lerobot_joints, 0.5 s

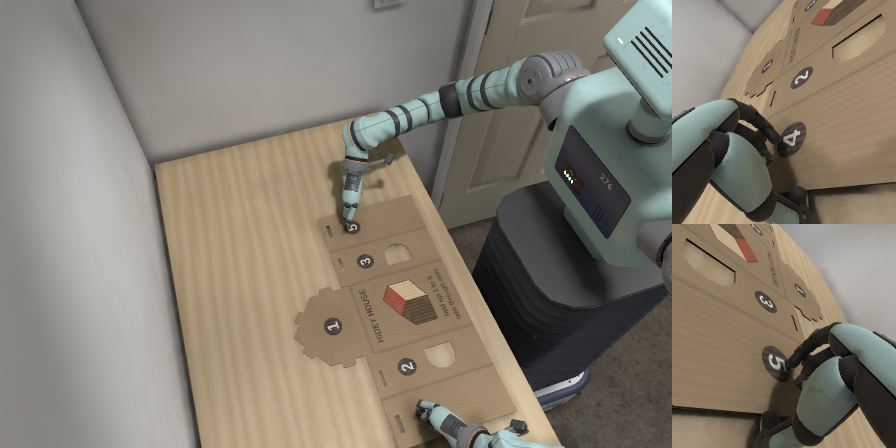R joints 18 44 -9 99 98 -76 -22, 472 -258 11, 9 14 -99, 53 83 17, 31, tips 11 9 92, 13 68 91, 5 36 62. L joints 27 62 -32 97 107 -53 -30, 478 259 10, 8 -14 -99, -51 85 -16, 31, tips 11 -9 92, 13 -68 91, 5 -36 62. Torso joints 253. Base. Camera 734 446 1080, -17 -54 -83, -95 31 -1
{"right_j1.pos": 17.6, "right_j2.pos": 44.2, "right_j3.pos": -9.1, "right_j4.pos": 99.4, "right_j5.pos": 97.8, "right_j6.pos": -75.9, "right_j7.pos": -22.0, "right_grip.pos": 38, "right_thumb_x.pos": 10.8, "right_thumb_y.pos": 8.9, "right_thumb_z.pos": 91.5, "right_index_x.pos": 13.2, "right_index_y.pos": 67.6, "right_index_z.pos": 91.4, "right_middle_x.pos": 5.1, "right_middle_y.pos": 36.4, "right_middle_z.pos": 62.0, "left_j1.pos": 27.0, "left_j2.pos": 61.7, "left_j3.pos": -31.8, "left_j4.pos": 97.5, "left_j5.pos": 107.3, "left_j6.pos": -53.3, "left_j7.pos": -29.6, "left_grip.pos": 38, "left_thumb_x.pos": 10.9, "left_thumb_y.pos": -8.7, "left_thumb_z.pos": 91.7, "left_index_x.pos": 13.1, "left_index_y.pos": -67.6, "left_index_z.pos": 91.5, "left_middle_x.pos": 4.9, "left_middle_y.pos": -36.3, "left_middle_z.pos": 62.5, "t1.pos": 252.6, "forward.pos": 0.0, "left.pos": 0.0, "turn_left.pos": 0.0}

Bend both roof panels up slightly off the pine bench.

{"right_j1.pos": 17.5, "right_j2.pos": 45.0, "right_j3.pos": -6.1, "right_j4.pos": 104.1, "right_j5.pos": 101.3, "right_j6.pos": -75.8, "right_j7.pos": -19.2, "right_grip.pos": 19, "right_thumb_x.pos": 15.7, "right_thumb_y.pos": 14.1, "right_thumb_z.pos": 89.5, "right_index_x.pos": 13.3, "right_index_y.pos": 67.7, "right_index_z.pos": 91.4, "right_middle_x.pos": 5.8, "right_middle_y.pos": 36.4, "right_middle_z.pos": 62.1, "left_j1.pos": 25.8, "left_j2.pos": 64.0, "left_j3.pos": -28.0, "left_j4.pos": 102.6, "left_j5.pos": 110.3, "left_j6.pos": -51.2, "left_j7.pos": -28.9, "left_grip.pos": 20, "left_thumb_x.pos": 15.6, "left_thumb_y.pos": -14.3, "left_thumb_z.pos": 89.2, "left_index_x.pos": 13.1, "left_index_y.pos": -67.1, "left_index_z.pos": 91.5, "left_middle_x.pos": 5.3, "left_middle_y.pos": -36.3, "left_middle_z.pos": 62.3, "t1.pos": 252.4, "forward.pos": 0.0, "left.pos": 0.1, "turn_left.pos": 0.0}
